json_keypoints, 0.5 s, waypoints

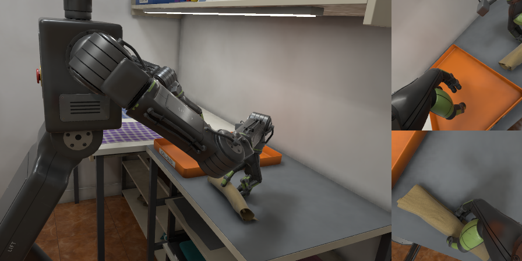R 450 -91 833, -74 -3 -67, 67 -8 -74, 38, tips 14 17 125, 24 70 126, 6 70 126, -10 42 58, -22 41 52. L 432 200 930, 0 1 -100, -99 16 0, 30, tips 15 -24 124, 24 -69 125, 7 -69 125, -10 -40 66, -21 -39 59. Base. Camera -67 -891 1318, 41 86 -30, 91 -41 7
{"right": {"points": [539.1, -88.1, 913.1, 430.5, -89.0, 854.3, 469.6, -93.5, 811.2], "thumb": [14.5, 16.8, 124.5], "index": [24.2, 70.1, 125.8], "middle": [5.9, 70.2, 125.8], "ring": [-10.3, 42.1, 57.9], "little": [-22.0, 40.7, 52.0]}, "left": {"points": [432.3, 199.6, 1050.4, 407.0, 204.4, 930.5, 456.8, 196.1, 930.3], "thumb": [15.2, -23.8, 124.5], "index": [23.6, -69.2, 125.1], "middle": [6.6, -69.3, 124.9], "ring": [-9.8, -40.0, 66.0], "little": [-21.5, -38.9, 59.4]}, "base": [0.0, 0.0, 0.000]}

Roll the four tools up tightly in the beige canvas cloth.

{"right": {"points": [532.2, -87.7, 932.3, 423.4, -87.6, 866.0, 489.8, -93.8, 812.3], "thumb": [15.5, 7.8, 124.5], "index": [23.4, 87.5, 124.9], "middle": [6.9, 90.6, 124.7], "ring": [-10.3, 40.5, 65.9], "little": [-21.4, 39.4, 58.5]}, "left": {"points": [431.9, 199.6, 1050.5, 406.7, 204.4, 930.6, 456.3, 196.1, 930.4], "thumb": [15.2, -23.4, 124.2], "index": [23.8, -70.1, 125.3], "ring": [-9.9, -40.0, 66.1], "little": [-21.3, -38.9, 59.5]}, "base": [-0.2, 0.2, 0.000]}
